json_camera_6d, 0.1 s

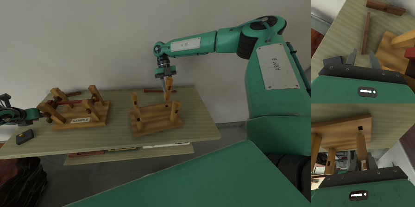R 69 -80 586, 18 96 20, 96 -22 20, 28. L -637 78 579, -21 18 96, 93 -28 25, 40. Base. Camera 546, 0 -67 -74
{"right": {"position": [0.069, -0.080, 0.586], "rotation": [-0.235, -0.158, 0.959, 0.955, -0.221, 0.198], "gripper": 0.028}, "left": {"position": [-0.637, 0.078, 0.579], "rotation": [-0.318, -0.941, 0.112, 0.925, -0.283, 0.252], "gripper": 0.040}, "base": [0.000, 0.000, 0.000]}

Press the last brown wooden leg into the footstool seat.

{"right": {"position": [0.072, -0.076, 0.586], "rotation": [-0.200, -0.125, 0.972, 0.966, -0.192, 0.174], "gripper": 0.001}, "left": {"position": [-0.637, 0.078, 0.579], "rotation": [-0.319, -0.941, 0.111, 0.925, -0.283, 0.252], "gripper": 0.040}, "base": [0.000, 0.000, 0.000]}
